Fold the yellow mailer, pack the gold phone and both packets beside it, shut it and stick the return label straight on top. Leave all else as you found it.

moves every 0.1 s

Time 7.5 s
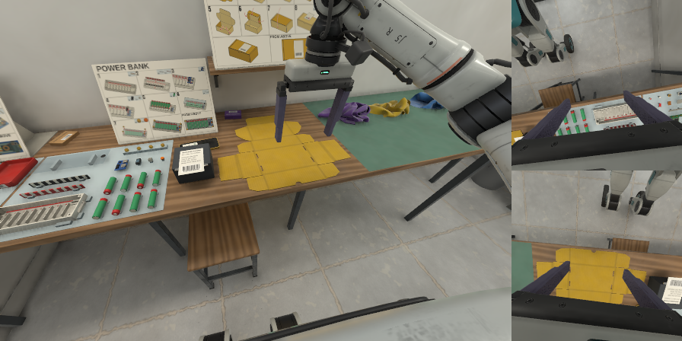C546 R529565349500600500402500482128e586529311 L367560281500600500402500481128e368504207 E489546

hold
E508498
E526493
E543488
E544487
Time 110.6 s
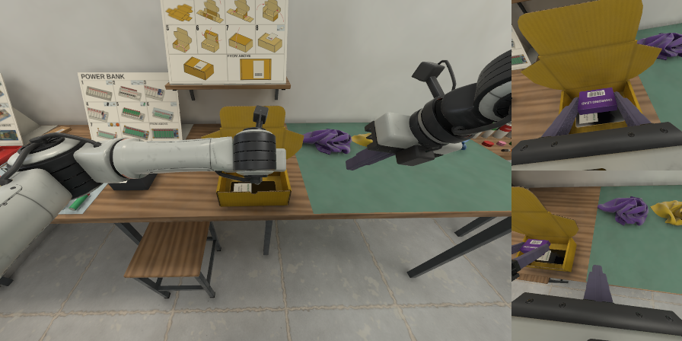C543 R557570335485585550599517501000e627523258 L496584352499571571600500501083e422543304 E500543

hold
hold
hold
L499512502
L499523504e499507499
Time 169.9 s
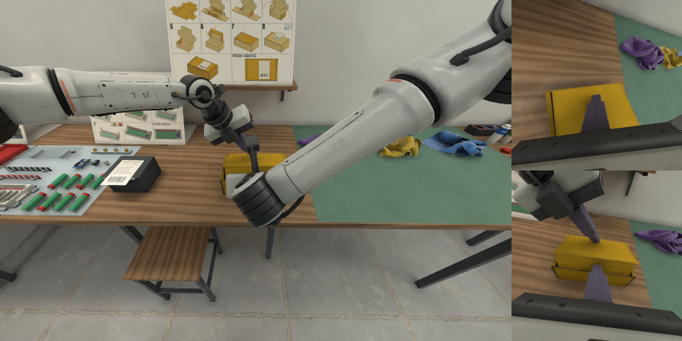C543 R500587343501562579600500499000e559500296 L497587369545584528588453499000e412517299 E500543

R512484496494500505500 L501511494
R510500509489499509500 L501510497
R509507517487498511500 L500509499
R508509516487498510500 L500506499499500500500
R504515511492499507500
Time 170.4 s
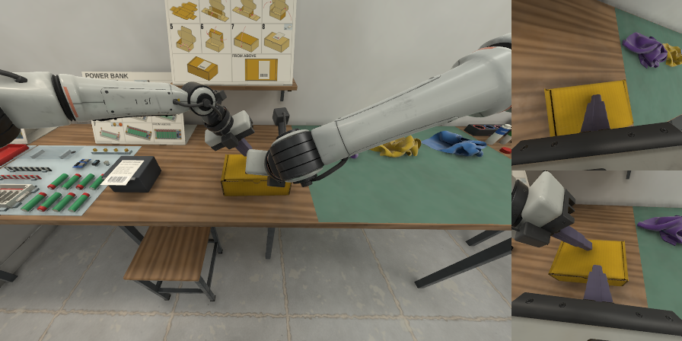C543 R505585347489574566599515500000e579500293 L497590367545585528588453499000e411518299 E500543

R501520506e502511505
R500514502
R500505501 L500503500
L500502500
hold
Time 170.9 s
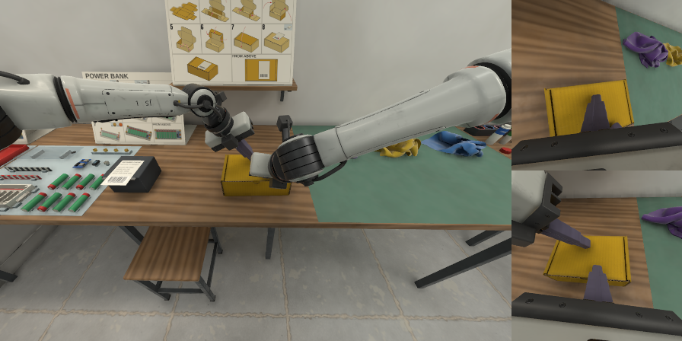C543 R505591349487575564598518500000e579503295 L497591367545585528588453499000e411518300 E500543

hold
hold
R502482501497500498500 L499482500
R505465502494500496500 L496464501
R515464504493499495500 L487457503506498502500
R527474507492499495535 L477464504510495504535
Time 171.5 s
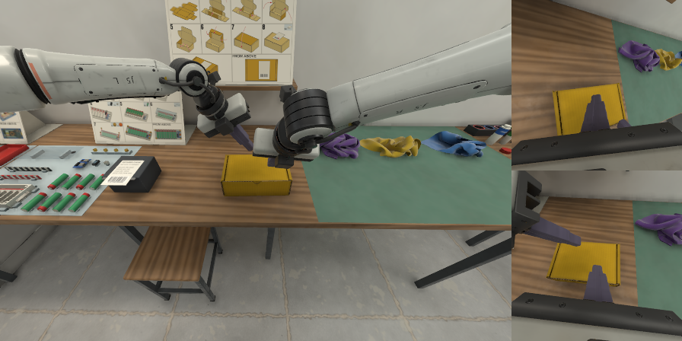C543 R511578350491581557599511499000e582497290 L493577368543584533589455499000e409512297 E500543

R535484510492499496500 L471470506512494504500
R539491511493499496500e522500489 L466474507512494504500
R540495512493500495500 L463476508512495505500
R541496511493500495500 L463477508512495505500
R541498511493499495500 L463479508512494505500
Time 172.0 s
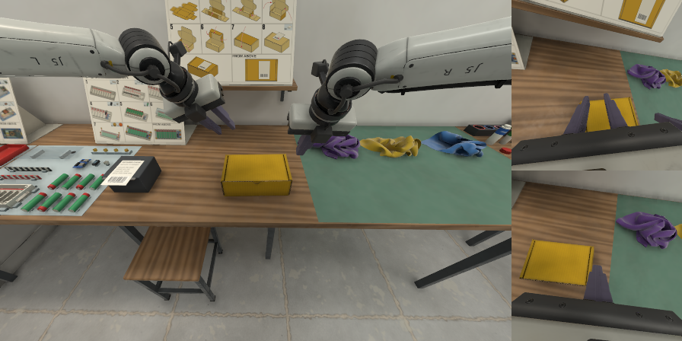C543 R532574356497589545600503499000e594498284 L473563372531576557593463499035e397501286 E500543

R538498511493499495500 L465480507511494504500e484488480
R523498507 L478488504507497502500
hold
hold
R500500500 L501500500
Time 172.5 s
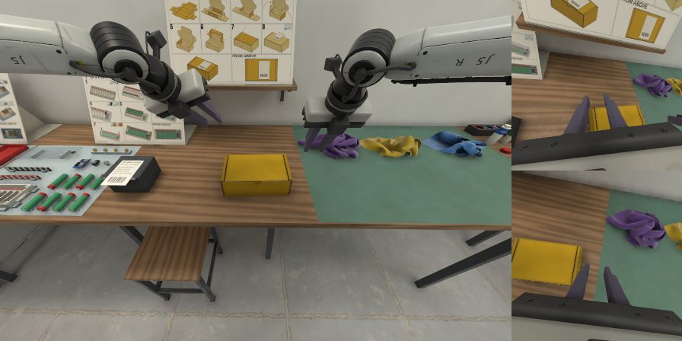C543 R540574358500591541600500500035e597499283 L466559373527572564594465499035e392498280 E500543

hold
hold
hold
B496500500
B484500500
B470500500
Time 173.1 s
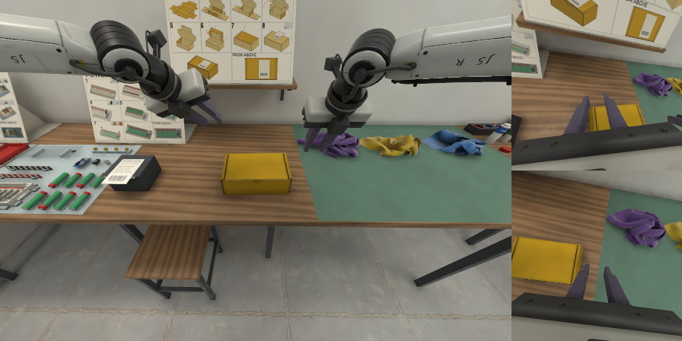C543 R541574358500591541600500500035e597499282 L466559373527572564594465500035e393498279 E500543

B464500500
B469500500
B484500501
hold
hold
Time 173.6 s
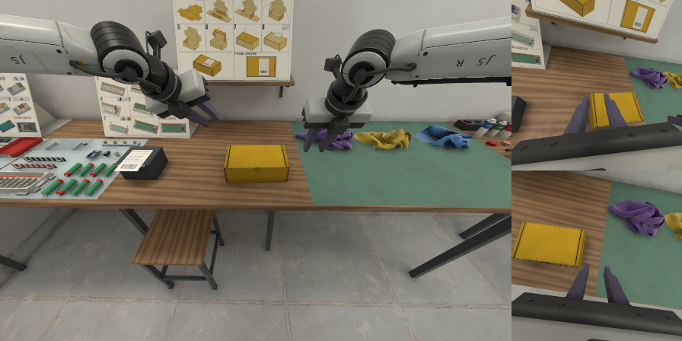C543 R540573358500591541600500500035e597499283 L466558373527572564594466499035e393498280 E500543

hold
hold
hold
hold
hold
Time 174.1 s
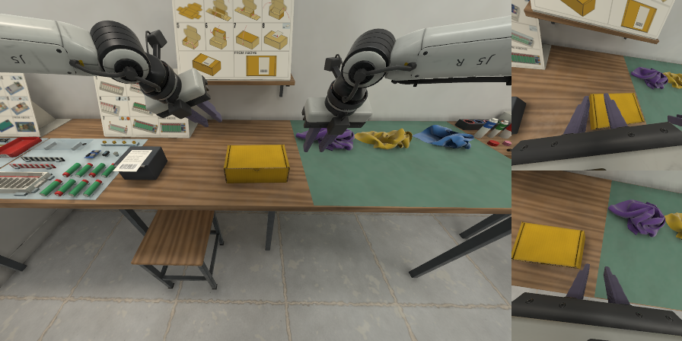C543 R541573358500591541600500500035e597499283 L466559373527572564594465499035e393498280 E500543

L502502497499501498500
L505506493498502495500
L507510489496504491500
L510511485495506486500e482517494
L512510481495506482500e478521491
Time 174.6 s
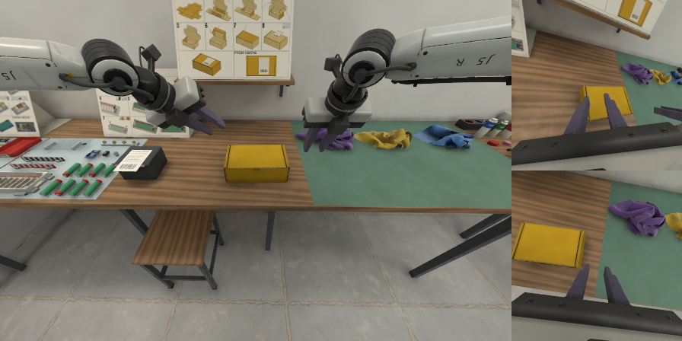C543 R540573358500591541600500500035e597499283 L469563367543570557586450496035e387503279 E500543

L511506479495505478500e474525487
L508500480497504474500e471530483
L502493484499501472500e470533478
L491487489501496471500e471535473
L478483495503491471500e472535467
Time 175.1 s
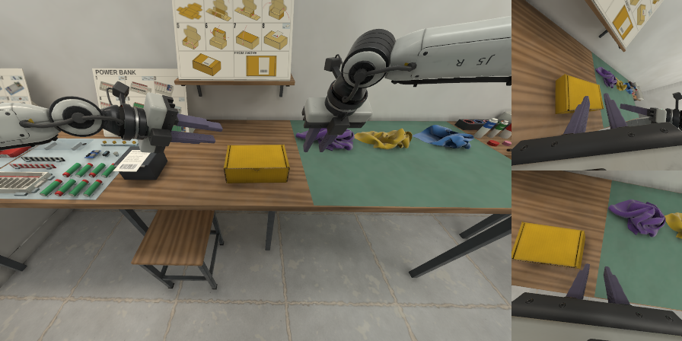C543 R541574358500591541600500500035e597499283 L469560359572541556551414497035e372520268 E500543

L464482500504486472500e475532462
L449486504504480475500
L436492506503476480500
L427499503501474484500e485520453
L422508498499472488500
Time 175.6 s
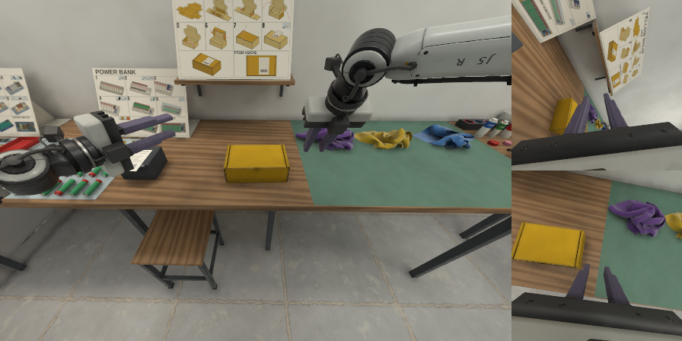C543 R541573358500591541600500500035e597499283 L435555361551511585512401505035e361534244 E500543

L421516493497472492500
L426520488496474495500e496508460
L434522484495477498500e499503466
L444521482494480500500e501500471
L456519483494484500500e501500478
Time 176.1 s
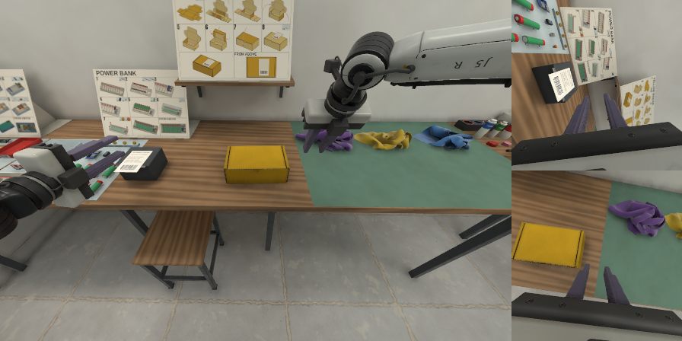C543 R541574358500591541600500500035e597500283 L399567353510517598502401517035e359539222 E500543

L470513486495489500500
L484508492497494500500
L494503497
hold
hold
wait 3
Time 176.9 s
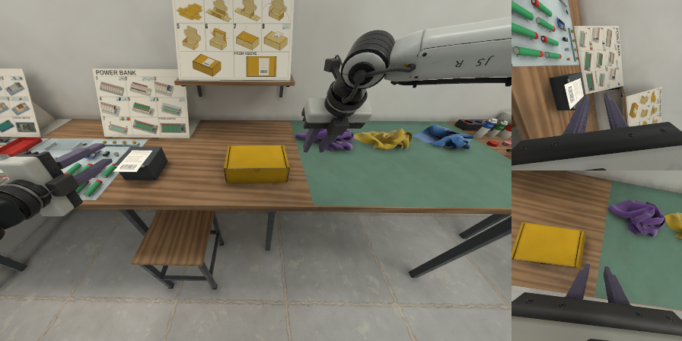C543 R541574358500591541600500500035e597499283 L392570350502521598500402521035e360538218 E500543

L500499501
hold
hold
hold
L499515499503499500500
L497530499506499500500
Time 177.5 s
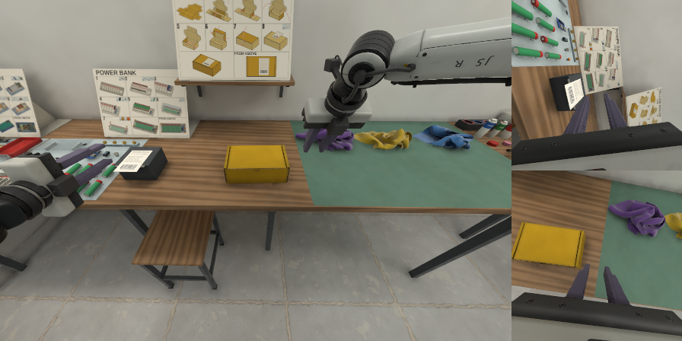C543 R540574358500591541600500500035e597499283 L392573350501519598500402519035e359539219 E500543

L497534500507500500500
L498534500507501501500
L500532503506501500500
L500529509
Re499500500 L501519520501500500500e502505533
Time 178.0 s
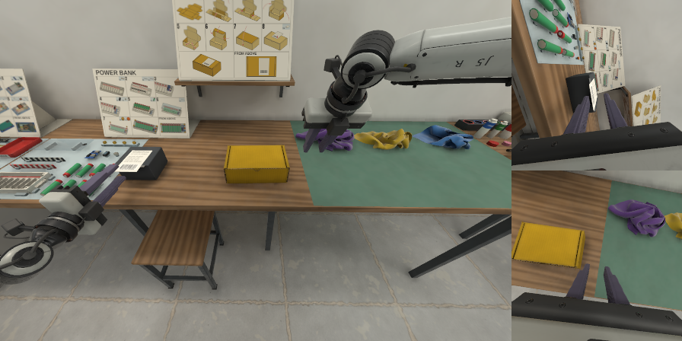C543 R541574358500591541600500500035e597499283 L391590351502508600500400508035e359539233 E500543

L501508527
L500504519
L500499507
hold
L500500500500500500465
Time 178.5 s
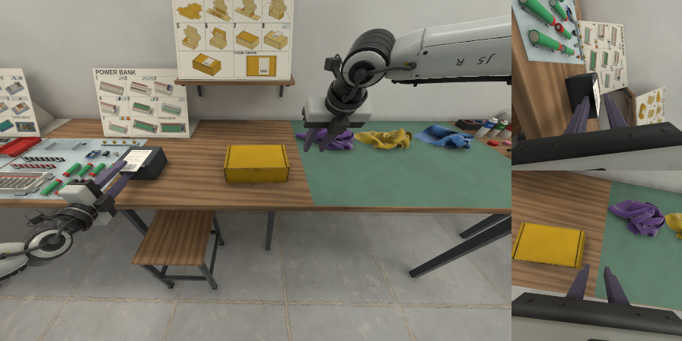C543 R540573358500591541600500500035e597499283 L391592359502507600500400507035e360541241 E500543

hold
hold
hold
hold
hold
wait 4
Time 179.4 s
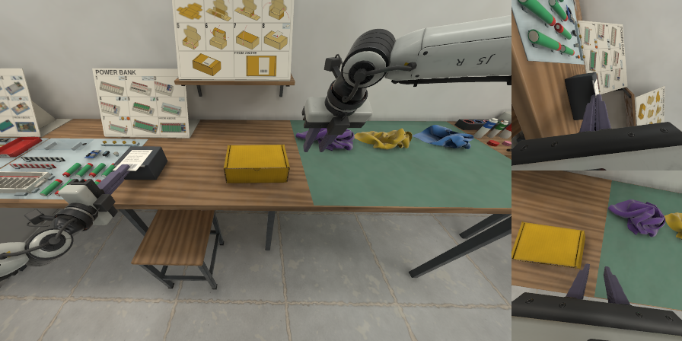C543 R541574358500591541600500500035e597499283 L391592359502507600500400507000e360541241 E500543

L499502499
hold
hold
L499497498
L499492497
L499488495
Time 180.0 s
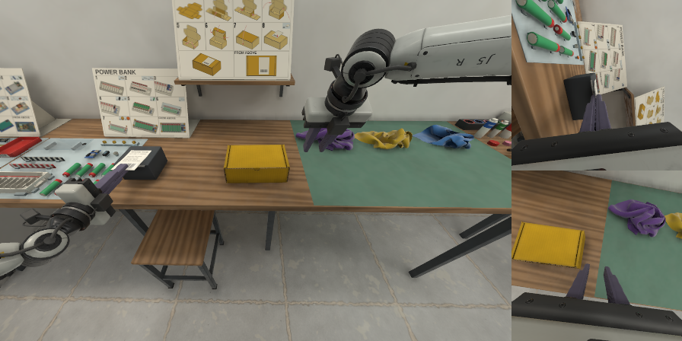C543 R541574358500591541600500500035e597499283 L391590358502508600500400508000e360540239 E500543

L501485497
L507473500
L515463502
L527470511499500500500
L538483522
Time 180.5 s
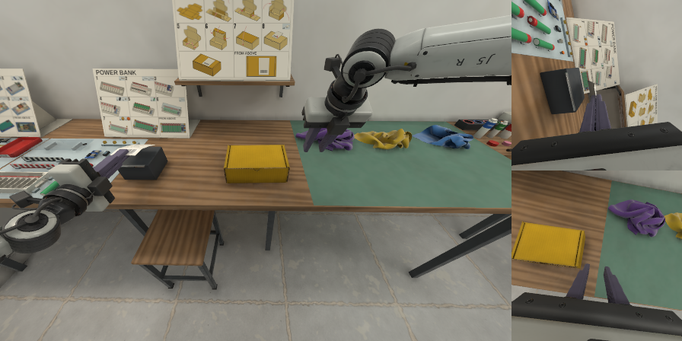C543 R541573358500591541600500500035e597499283 L400576361502508600500400508000e359539236 E500543

L544492528498500500500
L544497528498499500500e512499552
L544498526498499500500e517497553
L546499524498499500500
L548500520498499500500
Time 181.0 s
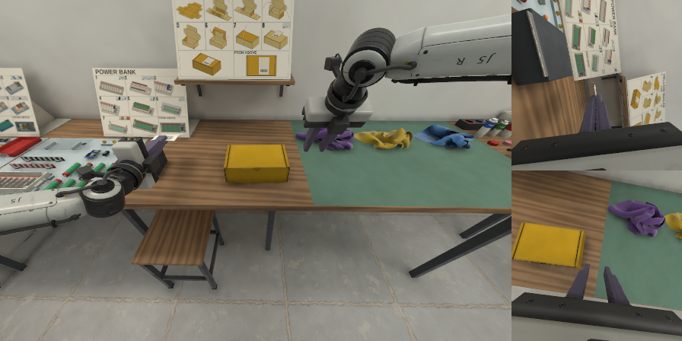C543 R541573358500591541600500500035e597499283 L425574375501512599500401512000e367538264 E500543

L549500515498500500500
L550501509497500500500e530498541
L551502505e533499539
L552501500498499500500e535502536
L552503496497499500500e535503532
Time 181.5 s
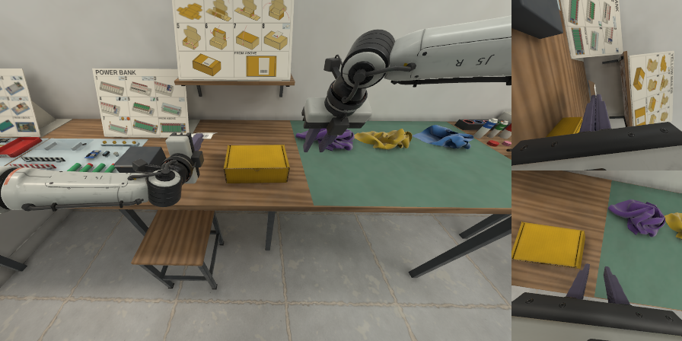C543 R541574358500591541600500500035e597499283 L454575378500517599500401517000e385539286 E500543

L551502493498500500500e538503529
L551502490498500500500
L551502488498500500500
L550503487498500500500
L550503487e547505518
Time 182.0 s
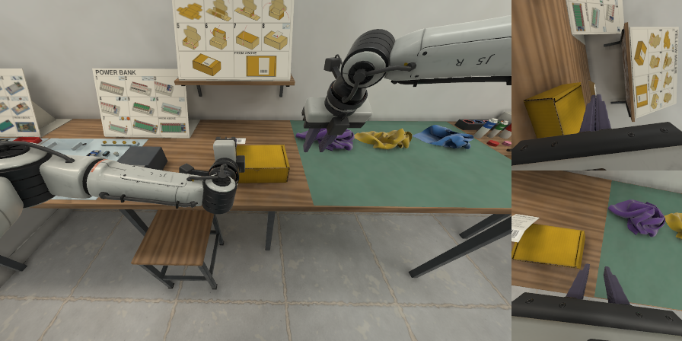C543 R541574358500591541600500500035e597499283 L482577372499520598500402520000e407543300 E500543

L550503487499500500500
L550502487
L546503487
L529502491
hold
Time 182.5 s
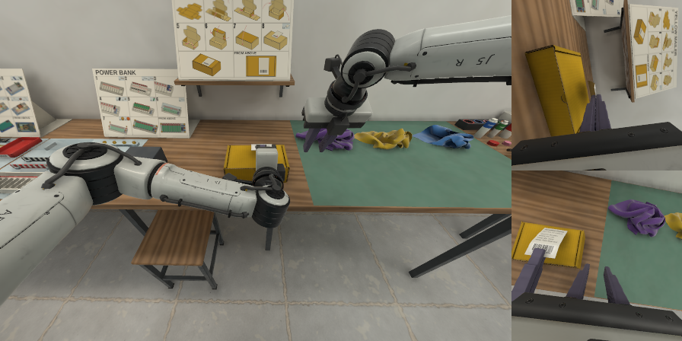C543 R540574358500591541600500500035e597499283 L503578366499521598500402521000e430547305 E500543

hold
hold
hold
hold
L500499501
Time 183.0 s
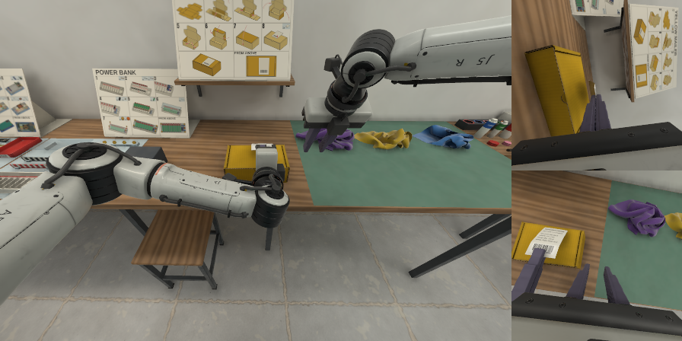C543 R541574358500591541600500500035e597499283 L503578366499521598500402521000e430547305 E500543

L500498501
hold
hold
hold
R484500511500500500497 L500504502500499500500
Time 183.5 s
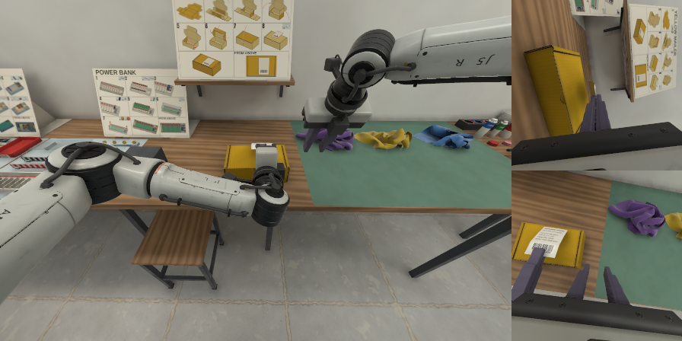C543 R540574359500591541600500500035e597499283 L503578367499521598500402521000e430547305 E500543

R468501523 L501508504500498500500
R461502527 L501510504
R462501527 L500510502500499500500
R462500527 L501510500500499500500e505503500
R462502527501499500500 L500511500
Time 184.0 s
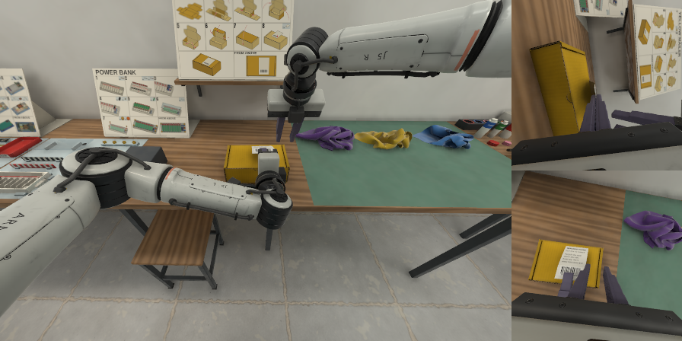C543 R519574374500592540600500500032e576502295 L504583368497521598500402521000e433549305 E500543

R462504527 L500510500
R464506527 L500510500
R472515526 L500510500
R481526523 L500510500
R490531513
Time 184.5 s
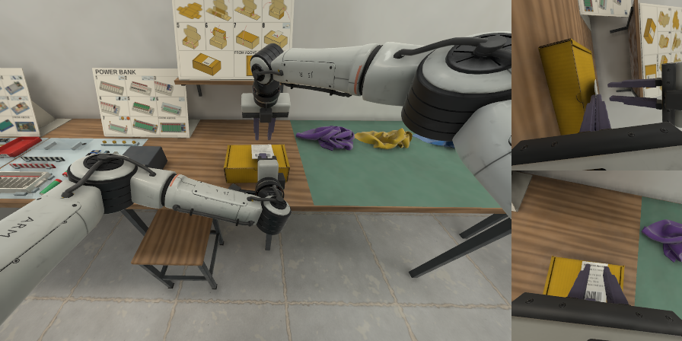C543 R504583386500592540600500501032e553514302 L503588368497521598500402521000e434552304 E500543

R497530503 L500502500
R501524500
R501518500
R501510501
L500500500500500500513
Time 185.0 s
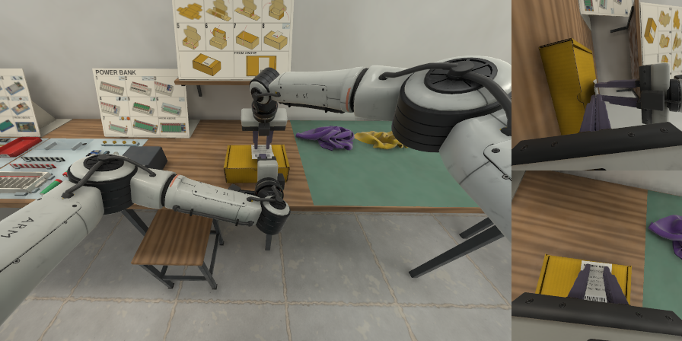C543 R503591387500591541600500501032e553519303 L503588368497521598500402521000e434552304 E500543

hold
hold
R500505500
hold
hold
